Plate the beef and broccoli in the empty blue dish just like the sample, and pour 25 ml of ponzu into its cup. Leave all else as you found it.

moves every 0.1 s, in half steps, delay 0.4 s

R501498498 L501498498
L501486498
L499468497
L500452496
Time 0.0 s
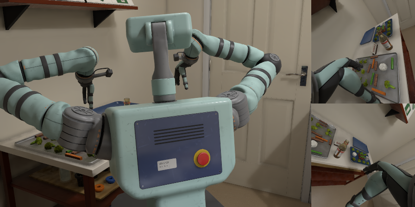C515 R527562556500600500466500594081t513490603i518589604m503590605e607541534 L440572526500600500534500406080t513510603i518411604m503410605e384541465

R500496496 L502442497
L501444498
L501458498
L501474498
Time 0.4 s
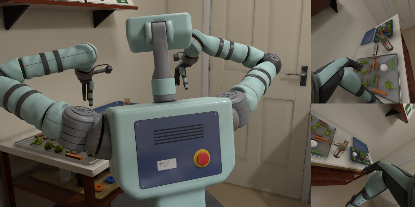C515 R527562556500600500467500594081t513490603i518589604m503590605e607541534 L440567526500600500534500406080t513510603i518411604m503410605e385539465

hold
hold
hold
hold
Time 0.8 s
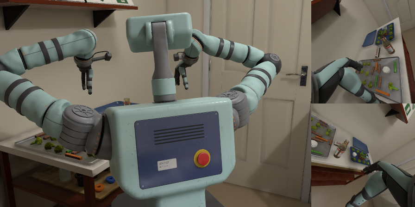C515 R527562556500600500467500594081t513490603i518589604m503590605e607540534 L440557526500600500534500406080t513510603i518411604m503410605e387534464

hold
L500494496
hold
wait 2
B501499500
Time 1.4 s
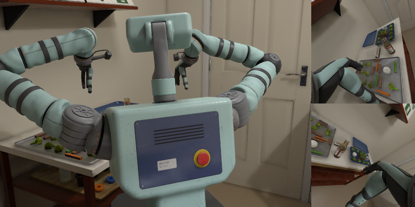C515 R527562556500600500467500594081t513490603i518589604m503590605e607540534 L440557526500600500534500406080t513510603i518411604m503410605e387534464

B503495502
B506490503
B509486505
L508498502 B512481506
B515476508
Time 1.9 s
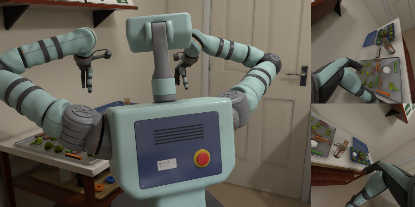C515 R527562556500600500466500594081t513490603i518589604m503590605e607540534 L440556525500600500534500406080t513510603i518411604m503410605e387534464

B518472510
R504498500 B521468511
B523464512
B525460513
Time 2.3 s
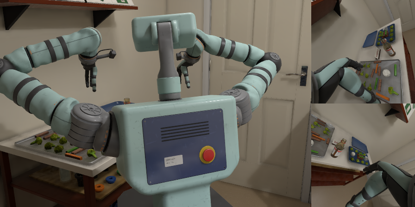C515 R530562563500600500465500594081t513490603i518589604m503590605e610541541 L443557531500600500535500406080t513510603i518411604m503410605e391534468

B528457514
B530454515
B532451517
B534448518
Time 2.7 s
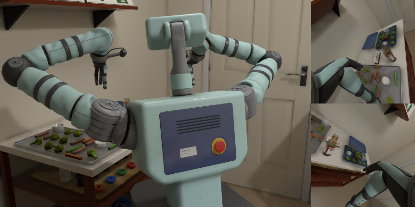C515 R537562578500600500462500592081t513490603i518589604m503590605e617541558 L451557542500600500539500408080t513510603i518411604m503410605e401534477

B535445518
B536443518
B537442519
B538442520
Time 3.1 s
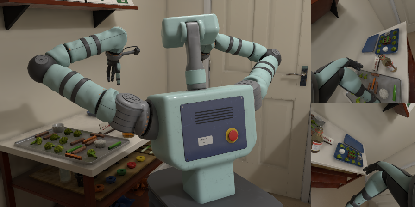C515 R545562599500600500457500590081t513490603i518589604m503590605e626541582 L461556559500600500543500410080t513510603i518411604m503410605e414534492

B539441520
B540439520
B539439520
B539440521
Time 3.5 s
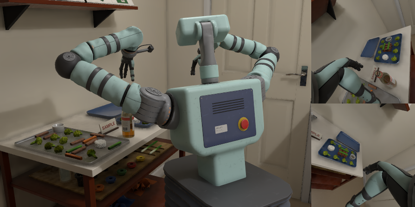C515 R555562625500600500452500588081t513490603i518589604m503590605e635541612 L473556581500600500548500412080t513510603i518411604m503410605e429534510

B539441520
B538442519
B537443519
B536444519
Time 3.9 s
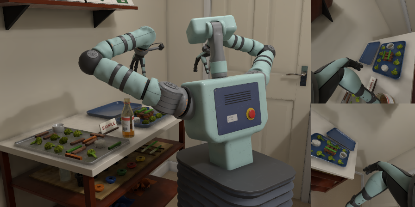C515 R562562654500600500446500584081t513490603i518589604m503590605e643541646 L484557604500600500554500416080t513510603i518411604m503410605e444534530

B535447518
B533449517
B531452516
B529455515
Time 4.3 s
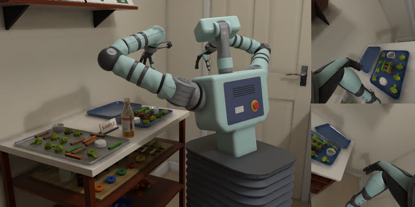C515 R567562681500600500441500581081t513490603i518589604m503590605e649541678 L492556627500600500559500419080t513510603i518411604m503410605e457534551

B527458514
B525461513
B522466512
B519470510
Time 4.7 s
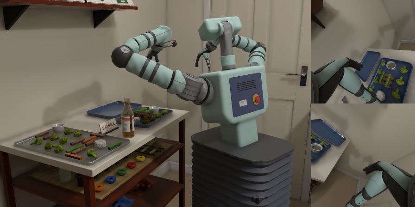C515 R571562705500600500437500578081t513490603i518589604m503590605e653541707 L499556647500600500563500422080t513510603i518411604m503410605e468534569

B516474509
B514478508
B511482506
B508487504
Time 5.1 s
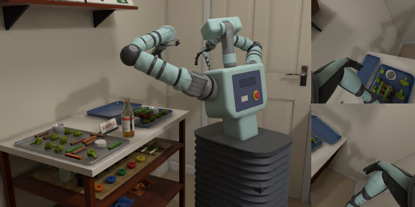C515 R573562723500600499434500575081t513490603i518589604m503590605e654540729 L503556662500600500566500425080t513510603i518411604m503410605e475534584

B505492502
hold
hold
hold
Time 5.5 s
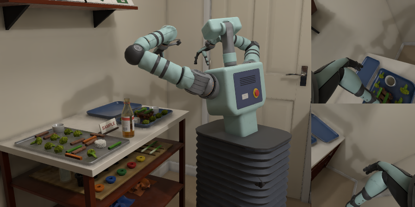C515 R573562733500600500432500574081t513490603i518589604m503590605e655540742 L505556670500600500568500426080t513510603i518411604m503410605e479534592

hold
hold
hold
hold
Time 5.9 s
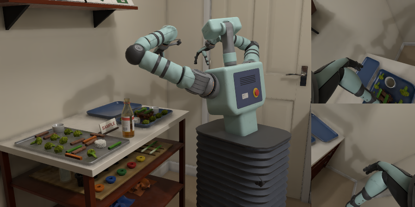C515 R573562734500600500432500574081t513490603i518589604m503590605e655540745 L505556671500600500568500426080t513510603i518411604m503410605e480534594

hold
hold
hold
hold
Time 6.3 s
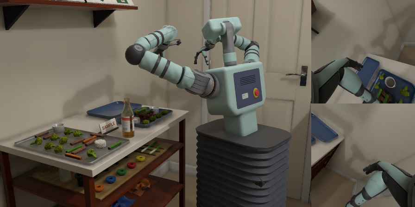C515 R573562734500600500432500574081t513490603i518589604m503590605e655541744 L505557671500600500568500426080t513510603i518411604m503410605e480534594

Li501500500m501500500
Li502500500
Lm502500500
hold
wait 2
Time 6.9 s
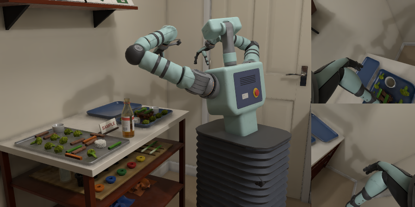C515 R573562734500600500432500574081t513490603i518589604m503590605e655541744 L505557671500600500568500426080t513510603i518411604m504410605e480534594

hold
R524492506 L484504484t500496501i500508501m500505500
R551486515 L461514467500498500500t500490501i500513501m500511500
R582488521 L439522445500492500500t500488501i500513500m500512500
R606494527 L422528431500488500500t500488500i500504500m500512500
R610496529 L414532424500480500500t500496500i500504500m500505500
R600496526 L410536422499474502500t500496500m500504500
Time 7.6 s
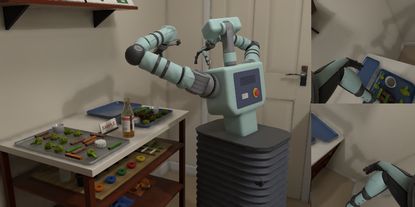C515 R575562735500600500432500574081t513490603i518589604m503590605e657541744 L503557670500600500568500426080t513509604i520413605m506412605e480535592

R575498521 L408536423499474502500t500493500i500505500m500503500
R549498516 L405536424499472502500t500498500i500501500m500502500
R523498508 L405538424500472500500t500495500i500503500m500503500
R508498502 L405538424500472500500t500501500i500499500m499500500
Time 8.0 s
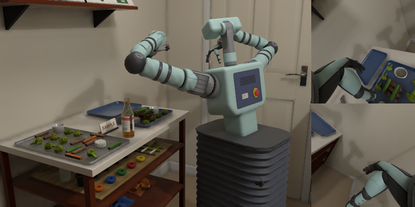C515 R596560741500600500432500573081t513490603i518589604m503590605e683541728 L486564656501600500575500433058t513496605i520425605m506426605e482541572

L406536422499472502500i500499500m500499500
L406534422499472502500m500499500
L408534423499470502500
L408536423499470502500
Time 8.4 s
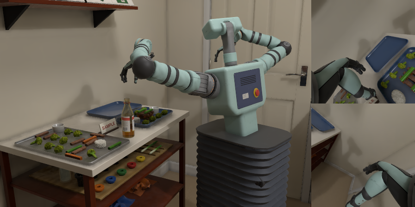C515 R608560744500600500432500573081t513490603i518589604m503590605e693541715 L466573640501600500587500450051t513492605i520429605m505428605e491543554

L408538423500472500500
L408538423500472500500
L407536425501472503500
L407536425501472503500
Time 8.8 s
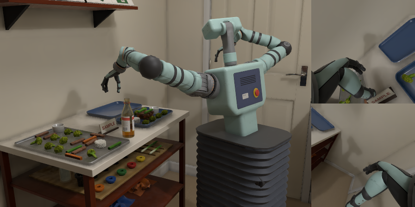C515 R608560744500600500432500574081t513490603i518589604m503590605e693541715 L444581623501600500595499470052t513493605i520428605m505428605e498542548

L408538423499470502500
L407538425499470502500
L407538425499474502500
L408538426499476502500
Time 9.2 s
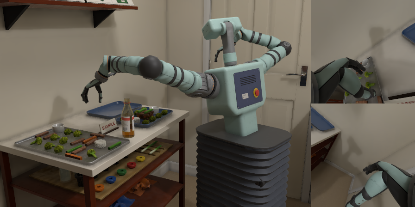C515 R608560744500600500432500574081t513490603i518589604m503590605e693541715 L423589606501600500600499490052t513493605i520428605m505428605e497542548

L416534433499480502500
L428532444499488502500e459536553
L451532461501494503500
L472524480500496504500
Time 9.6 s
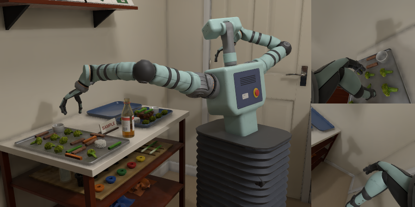C515 R608560744500600500432500574081t513490603i518589604m503590605e693541715 L402598589501600500599499511052t513493605i520428605m505428605e490547554

L490514492
L498502499
hold
hold
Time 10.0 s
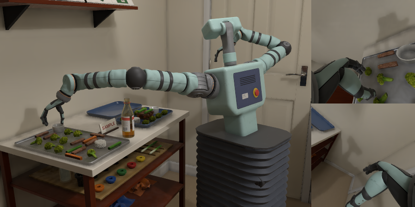C515 R607560744500600500432500574081t513490603i518589604m503590605e693541715 L387606576501600501598499521052t513493605i520428605m505428605e481555564

hold
hold
L503496502
R504496500 L504494505
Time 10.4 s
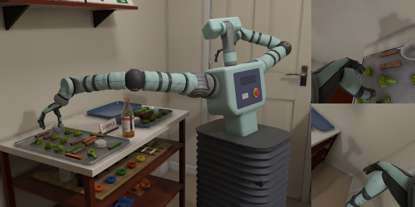C515 R608560744500600500432500574081t513490603i518589604m503590605e693541715 L385608575500600500597500522052t513493605i520428605m505428605e480557565

hold
L503496499
hold
hold
hold
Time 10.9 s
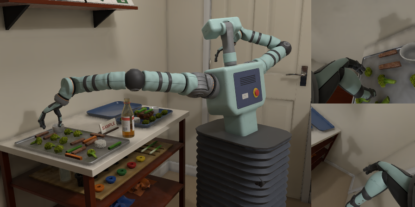C515 R608560744500600500432500574081t513490603i518589604m503590605e693541715 L385608576500600500597500522052t513493605i520428605m505428605e480557565

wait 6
L502506505500498500500
L501516514500496500500
L497530521500494500500
R503498499 L496542523500492500500
L500544516500492500500
L502540508500494500500
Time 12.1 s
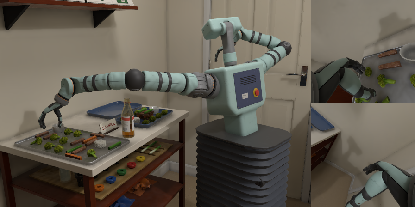C515 R608560744500600500432500574081t513490603i518589604m503590605e693541715 L385609576500600500597500523052t513493605i520428605m505428605e480557566

L503530502
L503518499
L503506499
hold
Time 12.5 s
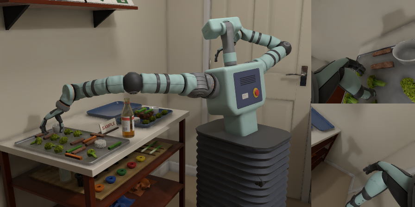C515 R608560744500600500432500574081t513490603i518589604m503590605e693541715 L384618581500600500596500528052t513493605i520428605m505428605e478561569

hold
L503496499t500498500i500503500m500503500
Lt500492500i500508500m500508500
Lt500489500i500512500m500512500
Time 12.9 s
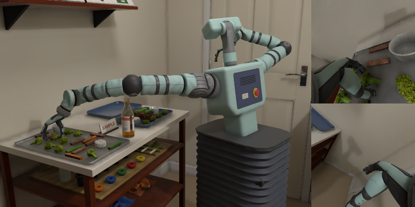C515 R608560744500600500432500574081t513490603i518589604m503590605e693541715 L384624581500600500596500529052t513493605i520428605m505428605e477564570

Lt500489500i500512500m500512500
Lt500489500i500511500m500511500
Lt500502500i500500499m500503500
Lt500497499i500502499m500501499
Lt501496499m500500499
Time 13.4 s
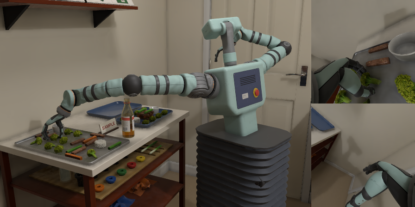C515 R608560744500600500432500574081t513490603i518589604m503590605e693541715 L384624581500600500596500529039t513487605i520435605m505435605e477564570

Lt501493499i500504500m500502499
hold
hold
Lt500495499
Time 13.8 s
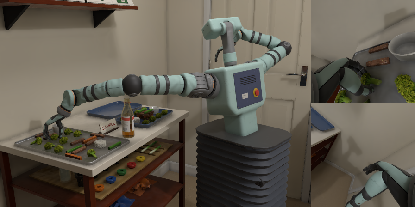C515 R608560744500600500432500574081t513490603i518589604m503590605e693541715 L384624581500600500596500529033t513485605i520439605m505441606e477564570

hold
L503492499
L503470499
L504446505
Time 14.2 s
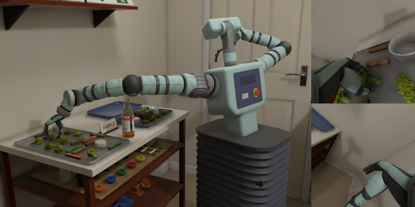C515 R608560744500600500432500574081t513490603i518589604m503590605e693541715 L384624581500600500596500529031t513484605i520440606m505441605e477564570

L519428527
L536418554
L552434579
L564460598500502500500
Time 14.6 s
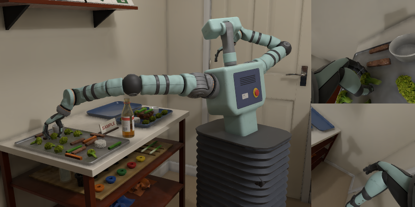C515 R608560744500600500432500574081t513490603i518589604m503590605e693541715 L384621581500600500596500529030t513483604i520440606m505441605e477563570

L569480607
L568490609501504498500
L568496611
L569498610501502498500e485498535
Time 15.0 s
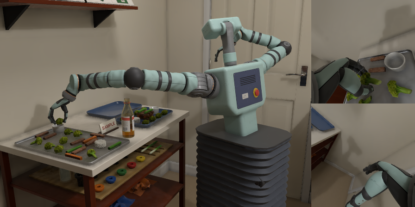C515 R608560744500600500432500574081t513490603i518589604m503590605e693541715 L391606592500600500596500529030t513483604i520440606m505441605e480555566

L569498610501502498500t501496499e483498543
Re500504504 L569496610501504498500e481502551
L570496608e480504560
L570496608500502500500e481504567
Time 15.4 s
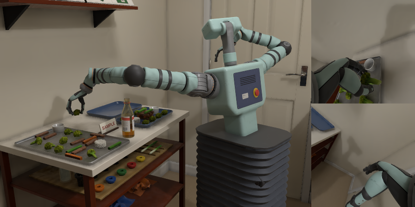C515 R608560744500600500432500574081t513490603i518589604m503590605e693541715 L405604616500600500596500527030t513483604i520440606m505441605e480553568

L568496609500504500500e481502574
L569498607
L569498607501502498500
L566500603501502498500
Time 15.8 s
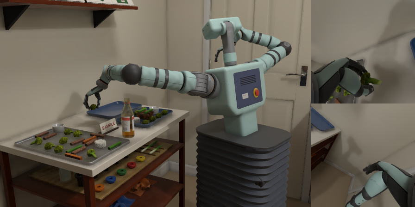C515 R608560744500600500432500574081t513490603i518589604m503590605e693541715 L421604640500600500597500525030t513484604i520440606m505441605e476553578

L560512593500502500500
L550524578
L531532547
L514532517
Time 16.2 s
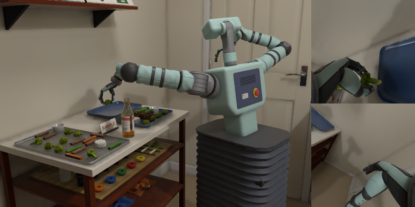C515 R608560744500600500432500574081t513490603i518589604m503590605e693541715 L436604665500600500597500523030t513484604i520440606m505441605e473553596

L505520503
hold
L500498496
hold
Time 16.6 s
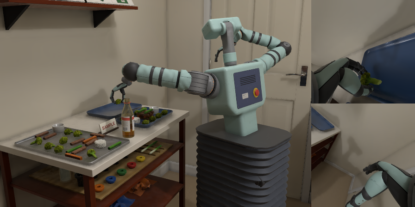C515 R608560745500600500432500574081t513490603i518589604m503590605e693541715 L446609682500600499597500523030t513484604i520440606m505441605e474556612

hold
hold
L499498497
L497498496
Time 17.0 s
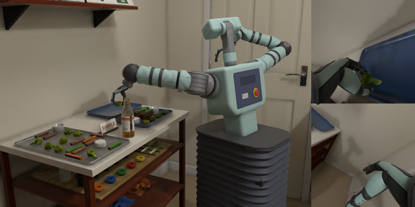C515 R608560744500600500432500574081t513490603i518589604m503590605e693541715 L447612682500600500597500523030t513484604i520440606m505441605e474557613

hold
hold
hold
hold
hold
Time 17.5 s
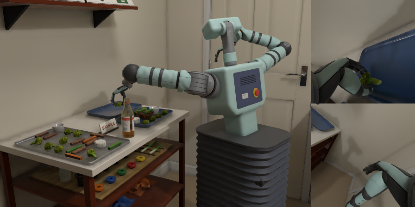C515 R608560744500600500432500574081t513490603i518589604m503590605e693541715 L446612682500600500597500523030t513484604i520440606m505441605e474557613

hold
L502504497
L501514498
L501526498
L499532497
L501530498500502500500
L501524498
L502516497
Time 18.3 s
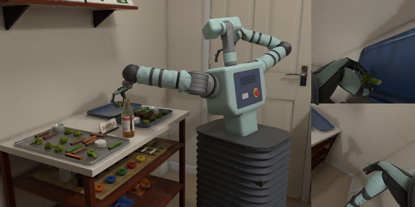C515 R608560744500600500432500574081t513490603i518589604m503590605e693541715 L447614682500600500597500523030t513484604i520440606m505441605e474558613

L501508498t501497500i499503499
L501504498t500499500i500501500m500501500
Lt500501500i500499500m500499500
Lt500501500i500498500m500498500
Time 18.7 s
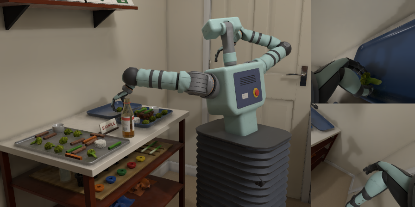C515 R608560744500600500432500574081t513490603i518589604m503590605e693541715 L446621682500600500598500522030t513484604i520440606m505441605e474562614

Lt500502500i500498500m500498500
Lt500501500
Lt500502500i500497500m500497500
L503496499t500501500i500496500m500495500
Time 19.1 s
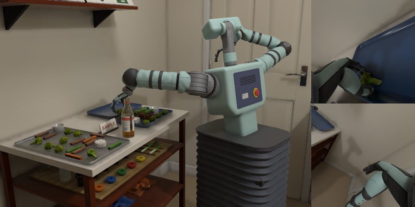C515 R608560744500600500432500574081t513490603i518589604m503590605e693541715 L446623682500600500598500522032t513485604i520439606m505441605e474563614

L505496498i500497500m500496500
Li500499500
hold
hold
